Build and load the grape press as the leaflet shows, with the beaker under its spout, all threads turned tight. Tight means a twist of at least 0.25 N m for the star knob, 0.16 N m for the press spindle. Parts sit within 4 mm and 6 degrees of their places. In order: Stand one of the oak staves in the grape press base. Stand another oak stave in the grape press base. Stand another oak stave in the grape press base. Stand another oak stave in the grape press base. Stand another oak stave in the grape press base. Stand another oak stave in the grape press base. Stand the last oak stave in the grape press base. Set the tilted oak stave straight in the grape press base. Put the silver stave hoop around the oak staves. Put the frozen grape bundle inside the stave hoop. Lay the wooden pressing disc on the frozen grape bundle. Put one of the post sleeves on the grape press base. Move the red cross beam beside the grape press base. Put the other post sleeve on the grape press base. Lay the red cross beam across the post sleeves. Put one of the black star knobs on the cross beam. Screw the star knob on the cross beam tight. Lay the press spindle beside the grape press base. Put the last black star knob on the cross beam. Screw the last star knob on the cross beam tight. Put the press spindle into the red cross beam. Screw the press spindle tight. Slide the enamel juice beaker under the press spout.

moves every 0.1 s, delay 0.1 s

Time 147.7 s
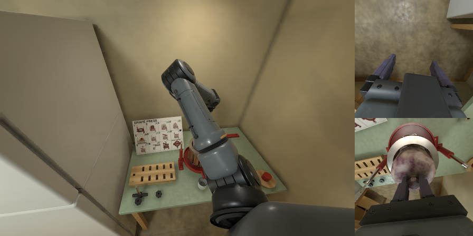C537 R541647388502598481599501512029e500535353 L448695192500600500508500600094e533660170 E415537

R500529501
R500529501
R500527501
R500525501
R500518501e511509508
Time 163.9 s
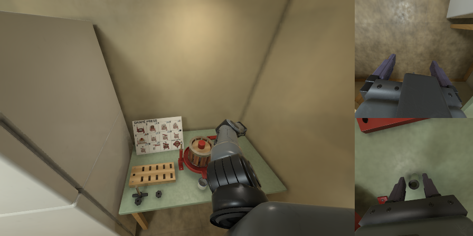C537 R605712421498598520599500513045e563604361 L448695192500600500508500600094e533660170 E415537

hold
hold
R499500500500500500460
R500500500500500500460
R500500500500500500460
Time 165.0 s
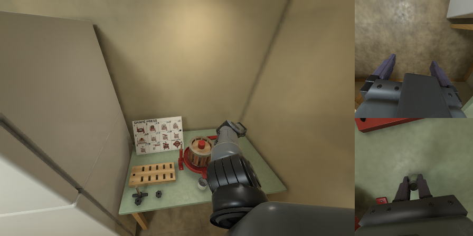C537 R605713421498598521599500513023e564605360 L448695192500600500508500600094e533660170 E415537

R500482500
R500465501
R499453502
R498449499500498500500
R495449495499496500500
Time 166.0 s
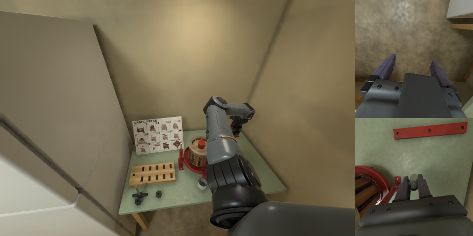C537 R600670416495598520596499526023e545576371 L448695192500600500508500600094e533660170 E415537

R480459480499484500500
R478463478499483500500e478473498
R477466478499482500500e479468495
R477469478499482501500e483467493
R478470478500482501500e486466491
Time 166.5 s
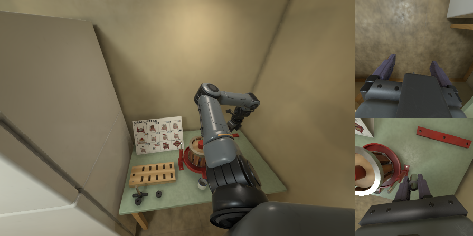C537 R587648403489598516582499557023e530556369 L448695192500600500508500600094e533660170 E415537

R478470478500482501500e486465489
R479474479500483501500e489466488
R482481482500485501500e493469487
R489495488500490500500e499478490
R494507493500495500500e504488495
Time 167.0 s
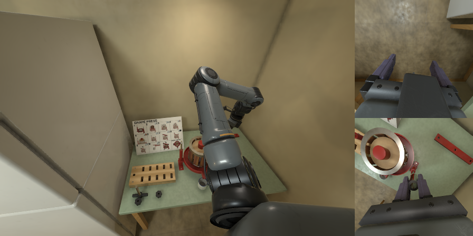C537 R578637394484598514564499577023e525541364 L448696192500600500508500600094e533660169 E415537

R498508497e505495498
hold
hold
hold
hold
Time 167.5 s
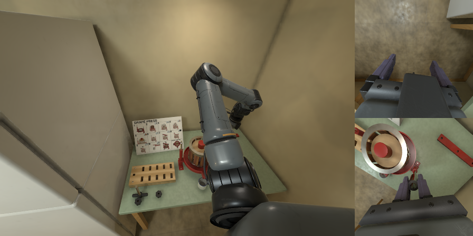C537 R577639392484598513562499579023e526538363 L448695192500600500508500600094e533660170 E415537

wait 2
R499505501499500500500
R499510502
R500511501499500500500
R500510500
R500506500
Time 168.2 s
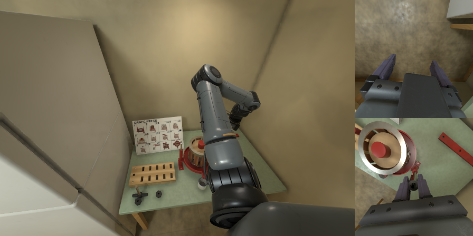C537 R577643393484598512562501579023e527540364 L448695192500600500508500600094e533660170 E415537

hold
hold
R500511500
R500524500
R500529500
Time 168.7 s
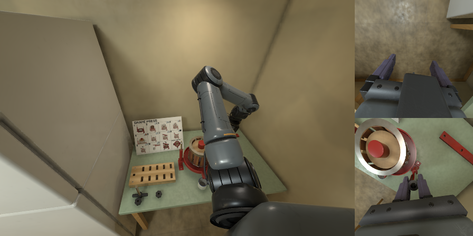C537 R577648393484598512562501579023e528541364 L448695192500600500508500600094e533660170 E415537

R500528500
R500525501
R500522501
R500517501
R500511501
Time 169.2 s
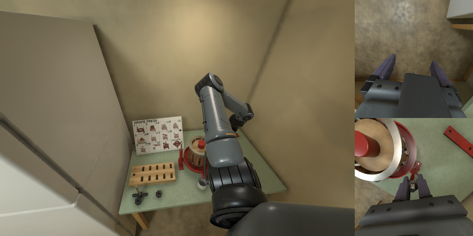C537 R577662393484598512562501579023e532549367 L448695192500600500508500600094e533660170 E415537

R500506501
hold
hold
R500502501500500500522
hold
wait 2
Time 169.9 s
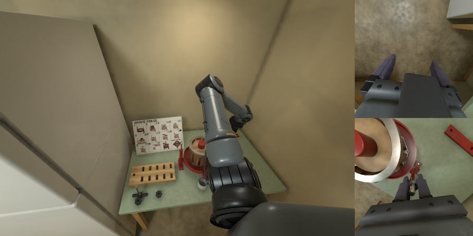C537 R577664393484598512562500579033e533551368 L448695192500600500508500600094e533660170 E415537

hold
hold
R500496499
R500481500
R499464500
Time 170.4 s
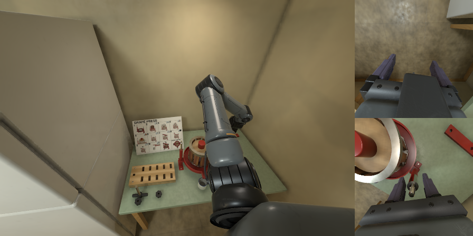C537 R577664393484598512562501579045e532550368 L448695192500600500508500600094e533660170 E415537

R493455498500499502500
R484457494500497504500
R469476488500495507500
R455496483501493510500
R449508481502492512500
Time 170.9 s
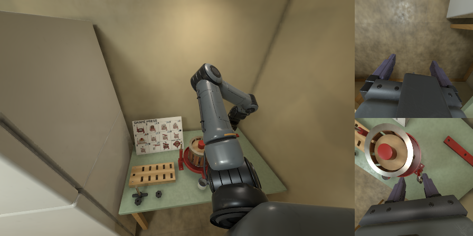C537 R569645390478597512558504581045e526538363 L448695192500600500508500600094e533660169 E415537

R449511481502493512500
R449512481502493512500e506491496
R449512482502493513500
R449512481503493512500
R449512481503493512500
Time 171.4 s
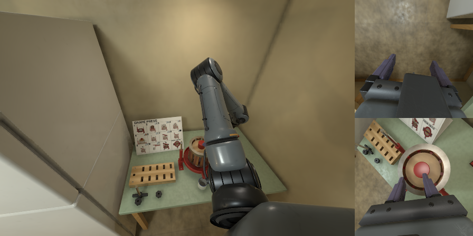C537 R541651380455589511545512589045e526534360 L448696192500600500508500600094e533660169 E415537

R449511481503493512500
R450511481504493512500
R450511481505494512500
R450511481505494512500
R450510481504494512500
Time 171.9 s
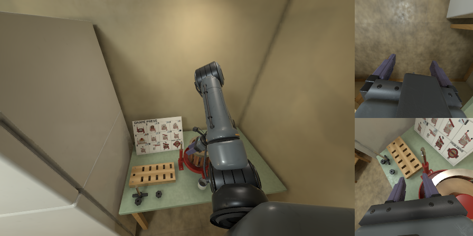C537 R513657369435576510530513595045e529538363 L448696192500600500508500600094e533660169 E415537

R450510481505494512500
R450510481505495512500
R451510481505495512500
R451511481506495512500
R451511481506495512500
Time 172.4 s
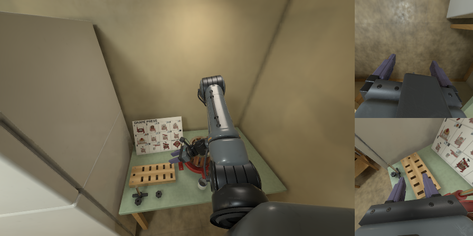C537 R486663359419558508517509598045e535551368 L448696192500600500508500600094e533660169 E415537

R452514481506496512500
R456518483506497511500
R466527486504498508500
R478533491503498505500
R490530495
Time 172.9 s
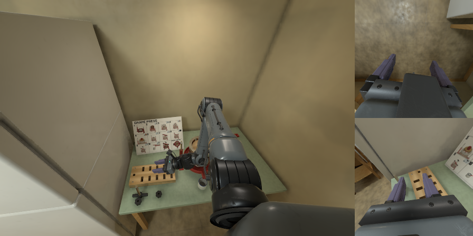C537 R461673349409540507509501600045e539579372 L448696192500600500508500600094e533660169 E415537

R497522498
R500511501500500500500
hold
R501501500
hold
